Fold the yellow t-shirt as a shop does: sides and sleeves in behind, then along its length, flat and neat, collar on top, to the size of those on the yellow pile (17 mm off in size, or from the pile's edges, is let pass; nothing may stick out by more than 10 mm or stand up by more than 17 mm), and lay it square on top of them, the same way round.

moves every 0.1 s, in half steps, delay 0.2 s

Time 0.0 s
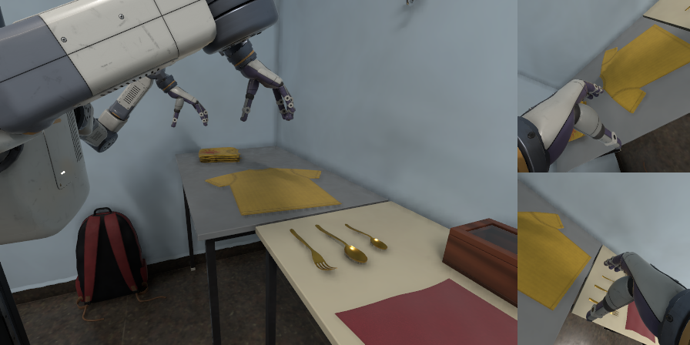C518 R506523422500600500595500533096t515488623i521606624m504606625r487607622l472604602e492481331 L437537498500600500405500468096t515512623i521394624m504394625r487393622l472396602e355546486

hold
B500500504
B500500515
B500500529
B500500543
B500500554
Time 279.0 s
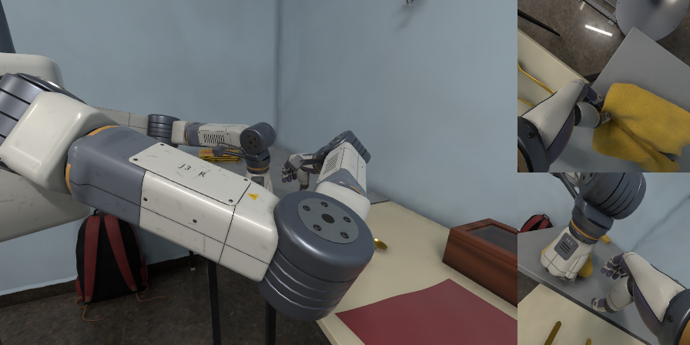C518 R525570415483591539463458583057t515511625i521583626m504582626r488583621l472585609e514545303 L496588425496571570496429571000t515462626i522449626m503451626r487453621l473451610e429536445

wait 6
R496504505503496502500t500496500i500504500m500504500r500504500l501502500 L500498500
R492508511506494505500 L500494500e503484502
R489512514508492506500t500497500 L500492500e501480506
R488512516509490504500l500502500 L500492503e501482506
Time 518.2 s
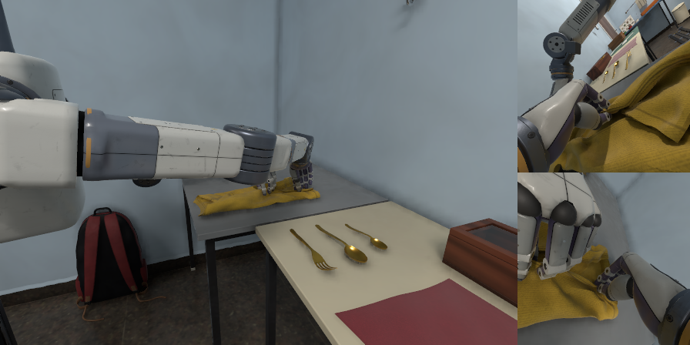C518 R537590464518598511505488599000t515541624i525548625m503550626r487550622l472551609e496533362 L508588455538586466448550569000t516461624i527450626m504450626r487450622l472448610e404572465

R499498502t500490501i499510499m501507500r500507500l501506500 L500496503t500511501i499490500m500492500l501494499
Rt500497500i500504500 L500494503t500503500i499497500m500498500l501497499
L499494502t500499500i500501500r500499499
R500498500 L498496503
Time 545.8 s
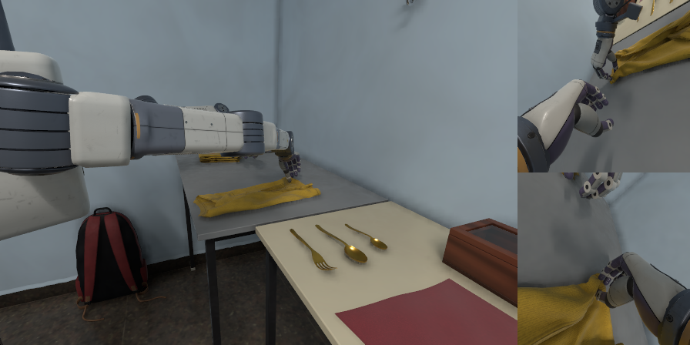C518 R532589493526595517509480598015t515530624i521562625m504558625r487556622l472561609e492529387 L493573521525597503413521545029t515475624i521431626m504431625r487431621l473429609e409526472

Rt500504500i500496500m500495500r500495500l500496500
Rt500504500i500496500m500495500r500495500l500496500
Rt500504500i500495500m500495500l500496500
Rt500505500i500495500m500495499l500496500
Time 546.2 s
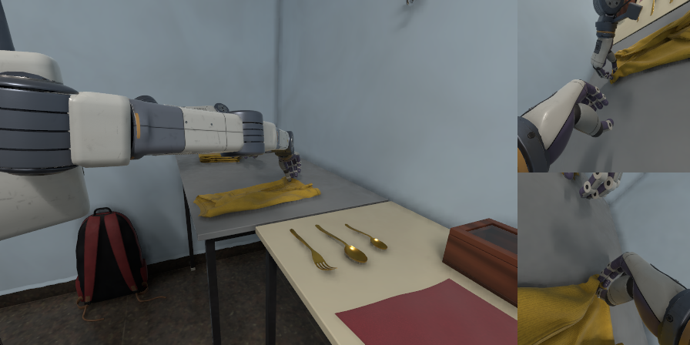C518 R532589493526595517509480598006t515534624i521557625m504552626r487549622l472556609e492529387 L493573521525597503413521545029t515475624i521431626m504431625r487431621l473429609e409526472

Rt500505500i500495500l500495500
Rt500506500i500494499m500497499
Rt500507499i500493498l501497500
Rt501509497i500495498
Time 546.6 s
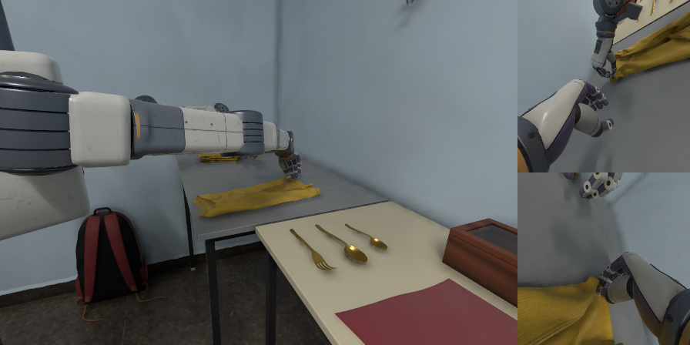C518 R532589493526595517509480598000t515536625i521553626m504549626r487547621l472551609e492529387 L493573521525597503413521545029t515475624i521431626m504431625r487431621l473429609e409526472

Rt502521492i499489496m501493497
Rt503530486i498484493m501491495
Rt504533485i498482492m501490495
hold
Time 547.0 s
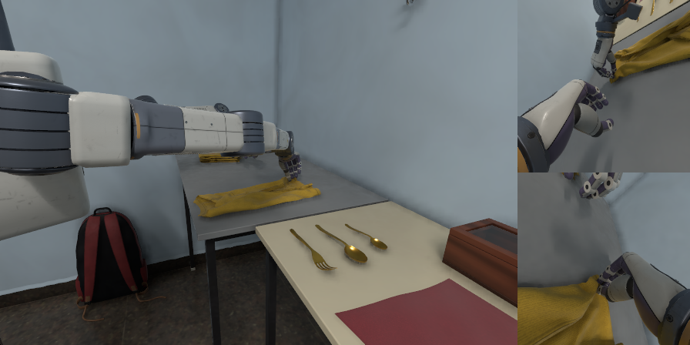C518 R532589493526595517509480598000t514538625i522551626m504548626r487547621l473549609e492529387 L493573521525597503413521545029t515475624i521431626m504431625r487431621l473429609e409526472

hold
hold
R500502497
hold
hold
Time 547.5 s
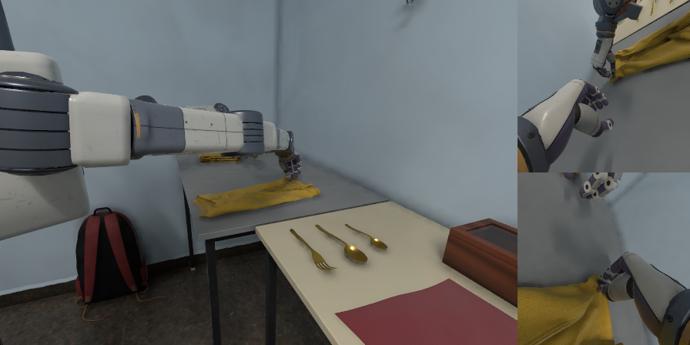C518 R532589493526595517509480598000t514540624i520552626m505548626r487547621l473549609e493529386 L493573521525597503413521545029t515475624i521431626m504431625r487431621l473429609e409526472

hold
R498500499
hold
hold
hold
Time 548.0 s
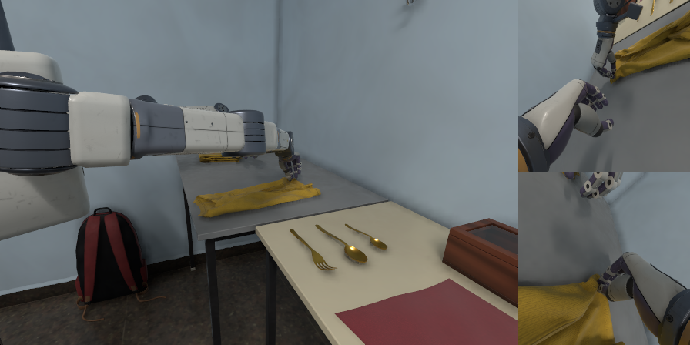C518 R532590493526595517509480598000t514540624i520552626m505548626r487547621l473549609e493529386 L493573521525597503413521545029t515475624i521431626m504431625r487431621l473429609e409526472

R498502499
hold
hold
hold
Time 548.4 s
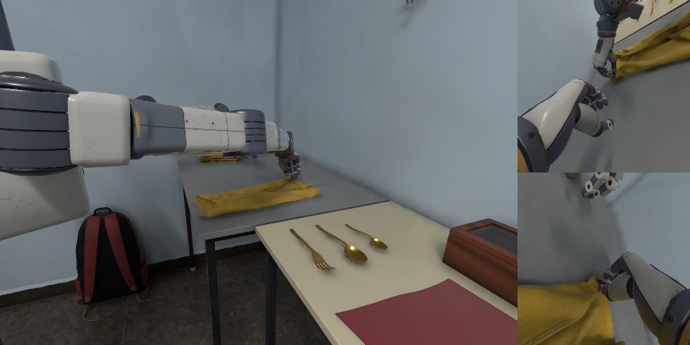C518 R532590493526595517509480598000t514540624i520552626m505548626r487547621l473549609e494529385 L493573521525597503413521545029t515475624i521431626m504431625r487431621l473429609e409526472

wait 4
R502496501
R502490501
R502486501
R502484501503500500500
R502484501
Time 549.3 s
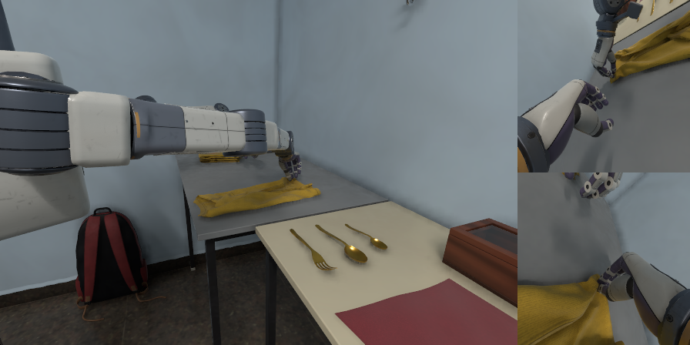C518 R532588493526595517509480598000t514540624i520552626m505548626r487547621l473549609e494528385 L493573521525597503413521545029t515475624i521431626m504431625r487431621l473429609e409526472

R500484500
R500484500503500500500
R502484501
R502486501
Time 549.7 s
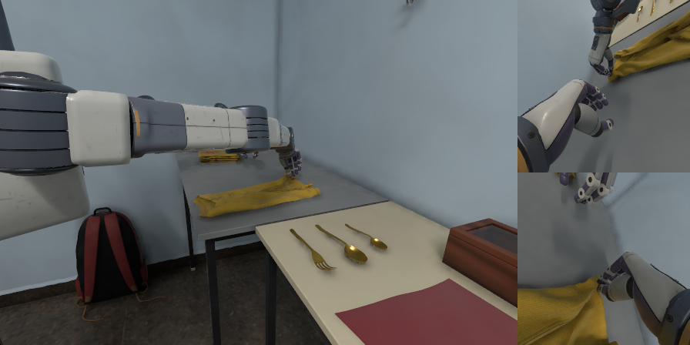C518 R532585493526595518509479597000t514540624i520552626m505548626r487547621l473549609e495526385 L493573521525597503413521545029t515475624i521431626m504431625r487431621l473429609e409526472

R502488501
R500494500502500501500
hold
hold
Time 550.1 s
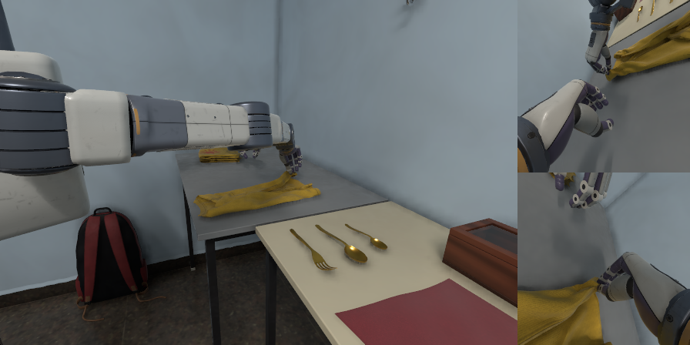C518 R532582493526595519509478597000t514540624i520552626m505548626r487547621l473549609e496525384 L493573521525597503413521545029t515475624i521431626m504431625r487431621l473429609e409526472

hold
hold
R500496503501500498500
R499490504503500500500
R499486504504500501500
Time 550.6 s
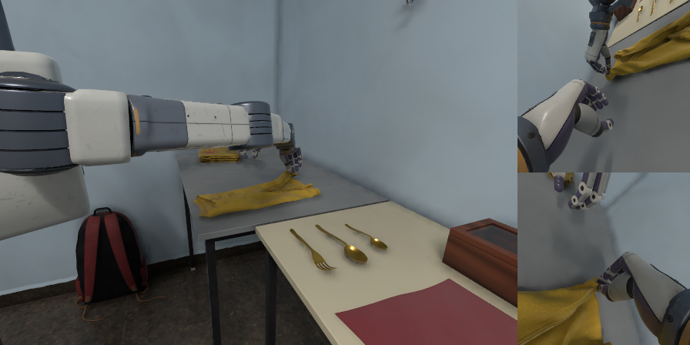C518 R532582493526595520509477597000t514540624i520552626m505548626r487547621l473549609e496525383 L493573521525597503413521545029t515475624i521431626m504431625r487431621l473429609e409526472

R501484506506500499500
R500482507506500499500e502486501
R498482509506500499500
R497482508506498499500
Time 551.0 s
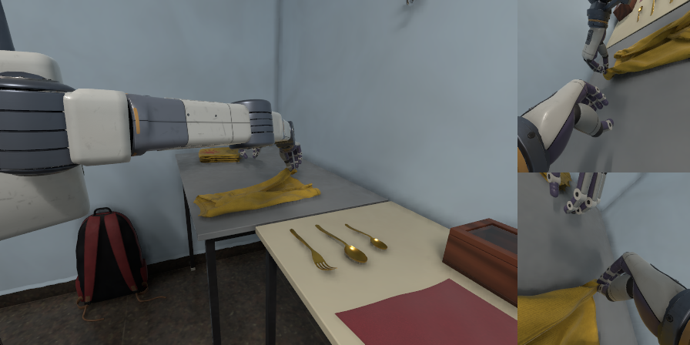C518 R532579495526594523509474596000t514540624i520552626m505548626r487547621l473549609e497523383 L493573521525597503413521545029t515475624i521431626m504431625r487431621l473429609e409526472

R498484506506498499500
R501486506
R499490504503500500500
R498494503
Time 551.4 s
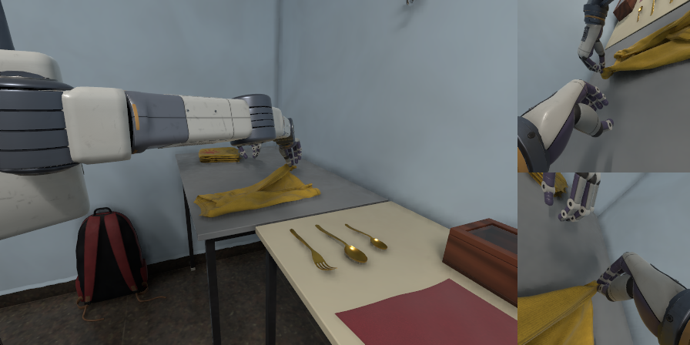C518 R532575496526593527508470595000t514540624i520552626m505548626r487547621l473549609e497521383 L493573521525597503413521545029t515475624i521431626m504431625r487431621l473429609e409525472

hold
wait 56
R501500498
R504500495
R504502491503500500500
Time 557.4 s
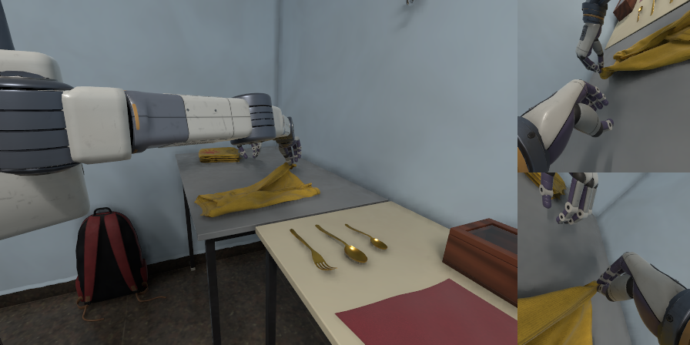C518 R532574497526592528508469595000t514540624i520552626m505548626r487547621l473549609e497521383 L493573521525597503413521545029t515475624i521431626m504431625r487431621l473429609e409525472

R507506488
R509508484
R508510483503500500500
R508510483
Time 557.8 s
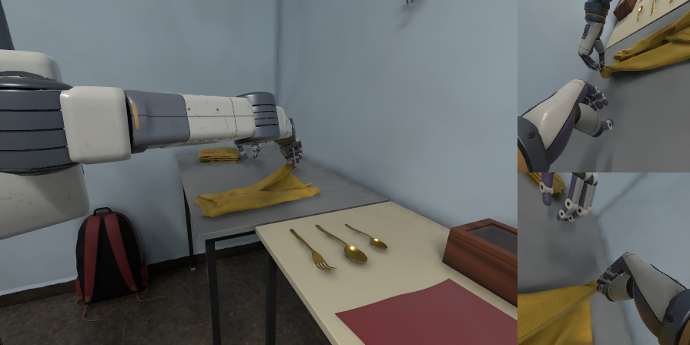C518 R533575494527592529508468594000t514540624i520552626m505548626r487547621l473549609e500521380 L493573521525597503413521545029t515475624i521431626m504431625r487431621l473429609e409525472

R508512483503500500500
R508516483
R508520483503500500500
R509520484504500501500e510500490
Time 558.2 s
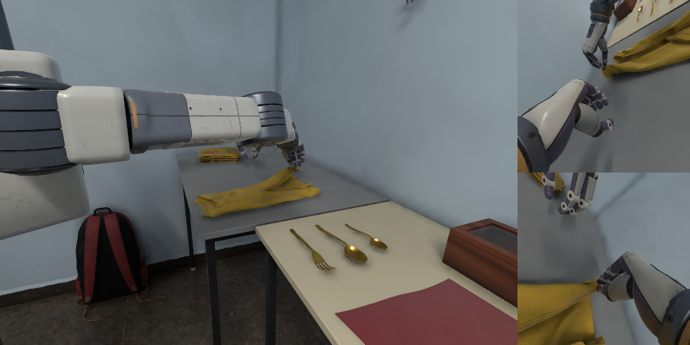C518 R535578491527591531508466594000t514540624i520552626m505548626r487547621l473549609e503521376 L493573521525597503413521545029t515475624i521431626m504431625r487431621l473429609e409525472

R509522484e507500490
R507522488503500500500e506506489
R503524490e506518489
R506522489e506522489
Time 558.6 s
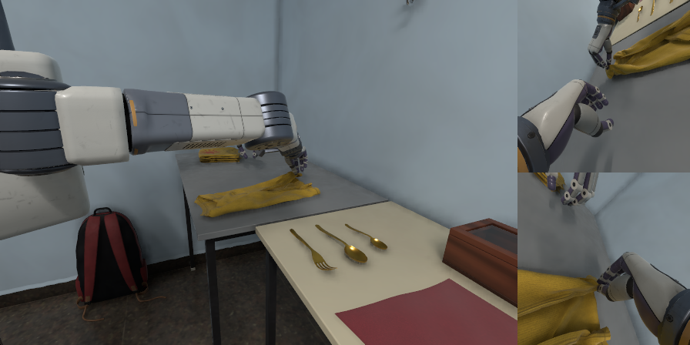C518 R537582488527591533508464593000t514540624i520552626m505548626r487547621l473549609e505521374 L493573521525597503413521545029t515475624i521431626m504431625r487431621l473429609e409526472

R506520492502500501500
R505516494503500500500
R501510496
hold
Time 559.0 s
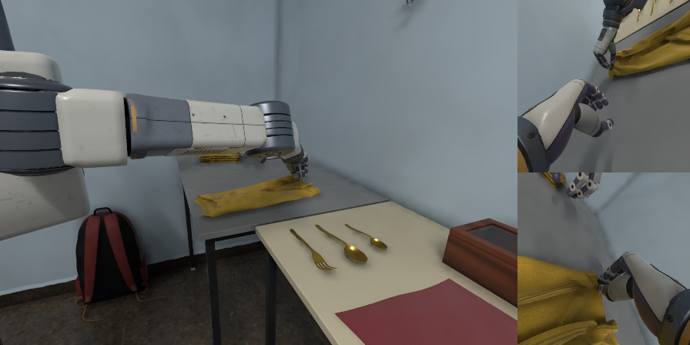C518 R538586486527590534508463593000t514540624i520552626m505548626r487547621l473549609e506525372 L493573521525597503413521545029t515475624i521431626m504431625r487431621l473429609e409526472

hold
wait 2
R499500504497500500500
R497500510494500501500
R496500515493500500500
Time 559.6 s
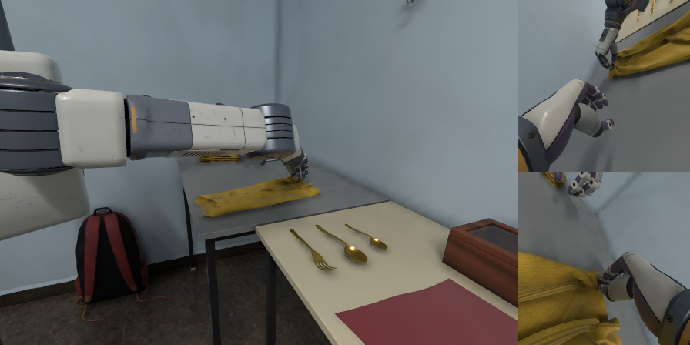C518 R538587486527590534508462592000t514540624i520552626m505548626r487547621l473549609e506526372 L493573521525597503413521545029t515475624i521431626m504431625r487431621l473429609e409526472

R495502516493500500500
R494504515492500501500
R495504514492500501500
R496506512492500501500
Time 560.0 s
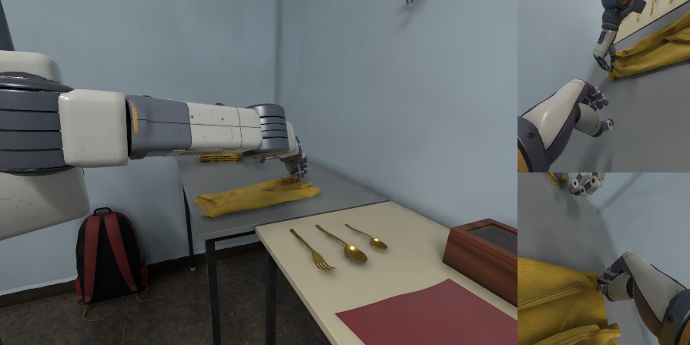C518 R537588489527592529508468594000t514540624i520552626m505548626r487547621l473549609e502527377 L493573521525597503413521545029t515475624i521431626m504431625r487431621l473429609e409526472

R494508511492500501500
R496508509493500500500
R497506508494500498500
hold
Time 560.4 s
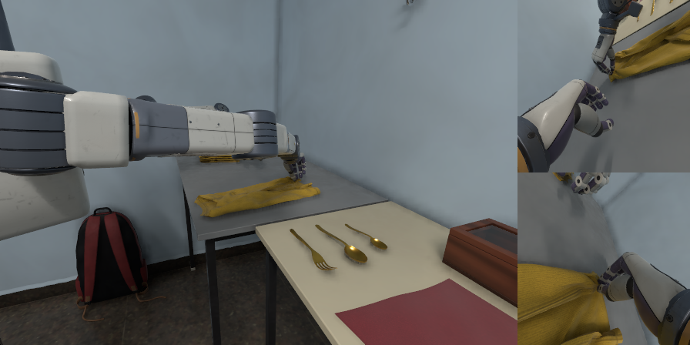C518 R536589491526594523508474596000t514540624i520552626m505548626r487547621l473549609e497529382 L493573521525597503413521545029t515475624i521431626m504431625r487431621l473429609e409526472

hold
hold
hold
Rt504527487i500484493m499493495r500502500l499502501
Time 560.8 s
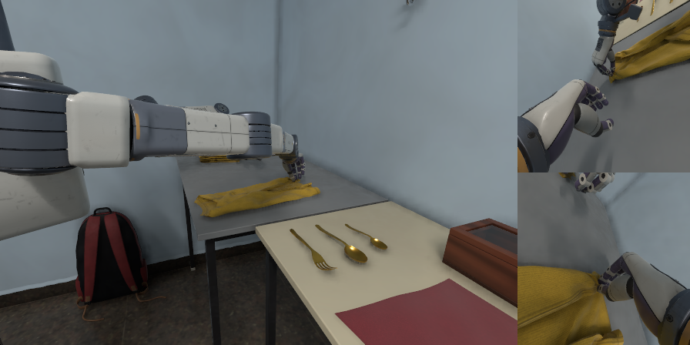C518 R535590491527594522508476597000t514540624i520552626m505548626r487547621l473549609e496530383 L493573521525597503413521545029t515475624i521431626m504431625r487431621l473429609e409526472

R500498497t503511495i501497498m499504499r500510501l498510501
Rt502491499i501511500m499512500r499516501l499517501
R500498497t501484500i501515500m501515500r500516500l500518500
R497498498t501481501i500516500m501513499r501510499l501511499
R498498496t500489501m500511500r501508499l501507499
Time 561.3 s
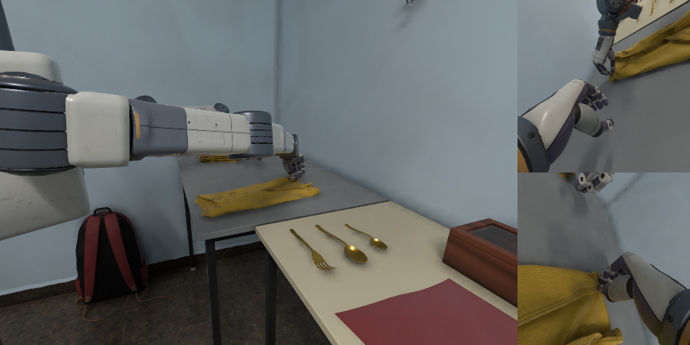C518 R535589491527594522508476597003t515539623i521557626m504556626r487558622l471561610e497529382 L493573521525597503413521545029t515475624i521431626m504431625r487431621l473429609e409526472

Ri500504499
R500498497r500504500
R498498496t500501500i500499500m500501500
R498496496
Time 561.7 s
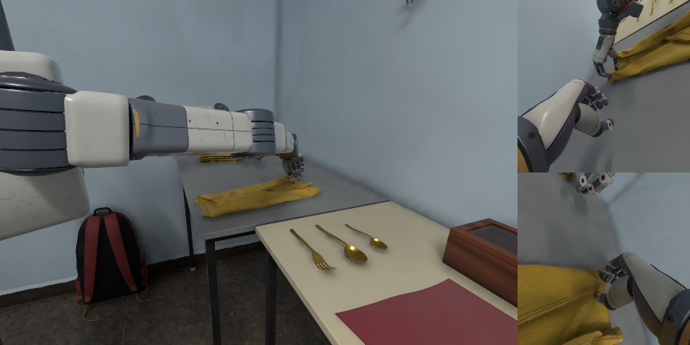C518 R535589490526594522508476597031t515524624i521570625m504569625r487568621l472570609e498528381 L493573521525597503413521545029t515475624i521431626m504431625r487431621l473429609e409526472

R500490497499500502500
R501482496
R502478494500500503500e510476490
R503474490
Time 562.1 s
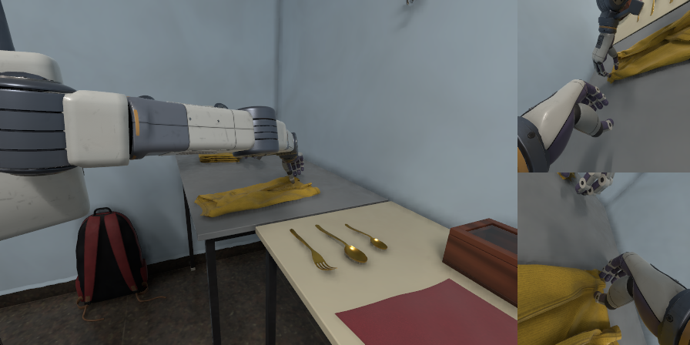C518 R535588490526594521508476597030t515525624i521569626m504569625r487569621l472571609e499527380 L493573521525597503413521545029t515475624i521431626m504431625r487431621l473429609e409526472

R506472485
R506474482500500503500
R508476479
R508476476500498503500
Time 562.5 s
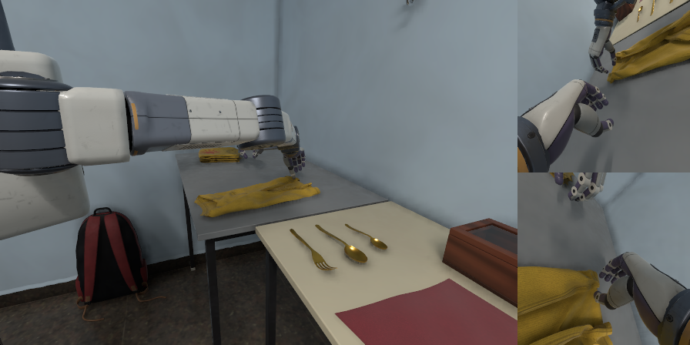C518 R536582487525594522508476597029t515525624i521569626m504569625r487569621l472571609e503521376 L493573521525597503413521545029t515475624i521431626m504431625r487431621l473429609e409526472

R510478470500498503500
R511482468
R514484468500500503500
R513490467499500504500
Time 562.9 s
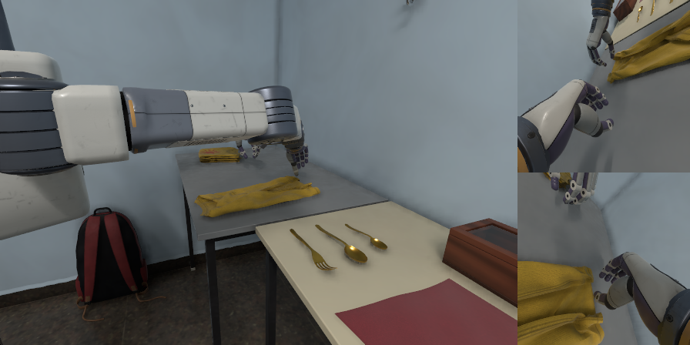C518 R538577482523595522508475597029t515525624i521569626m504569625r487569621l472571609e508517369 L493573521525597503413521545029t515475624i521431626m504431625r487431621l473429609e409526472

R513494467
R513496470500498503500
R512500471
R511502473
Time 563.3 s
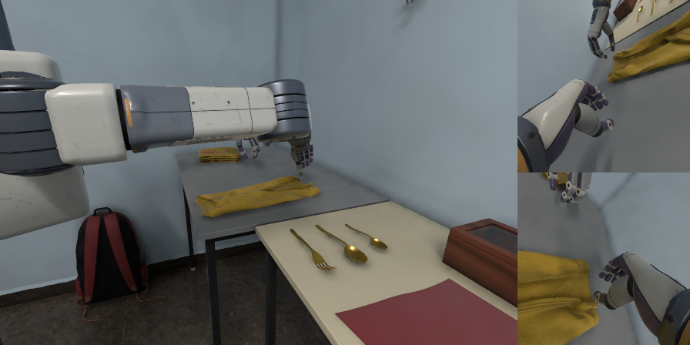C518 R541575475521595522509476597029t515525624i521569626m504569625r487569621l472571609e512516362 L493573521525597503413521545029t515475624i521431626m504431625r487431621l473429609e409526472

R508504479499500502500
R508502483
R503502490
hold
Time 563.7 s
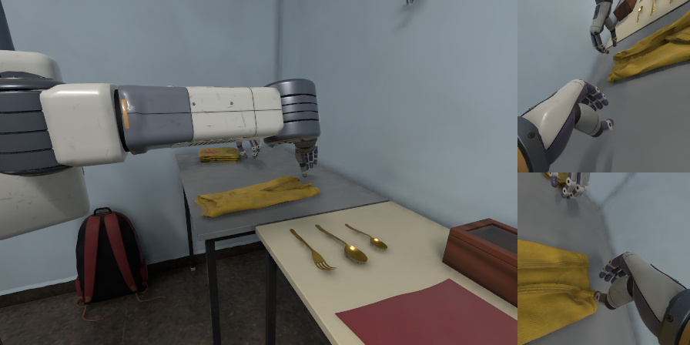C518 R543575469520595522508476597029t515525624i521569626m504569625r487569621l472571609e514516357 L493573521525597503413521545029t515475624i521431626m504431625r487431621l473429609e409526472

hold
hold
R503506502499498502500
R505512504
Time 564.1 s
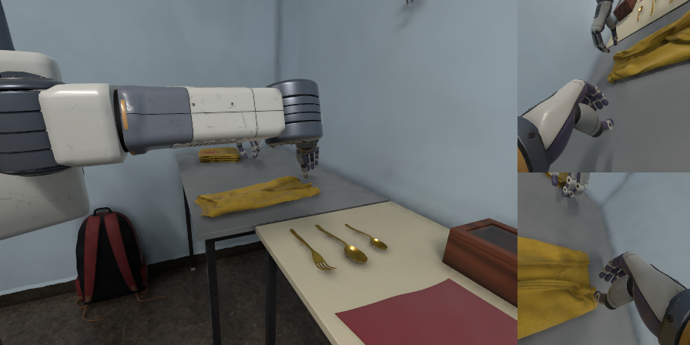C518 R543575468520595522508476597029t515525624i521569626m504569625r487569621l472571609e515516357 L493573521525597503413521545029t515475624i521431626m504431625r487431621l473429609e409526472

R506516505497496500500
R507516508496496499500
R505518506496496499500
R505522506496496499500
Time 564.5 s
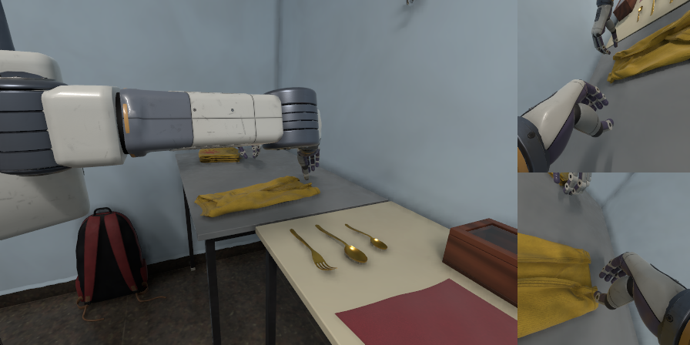C518 R544578469519596521506477597029t515525624i521569626m504569625r487569621l472571609e514518358 L493573521525597503413521545029t515475624i521431626m504431625r487431621l473429609e409526472

R508522506494496501500
R506522505494494501500
R505522504496494499500
R503524502496496499500
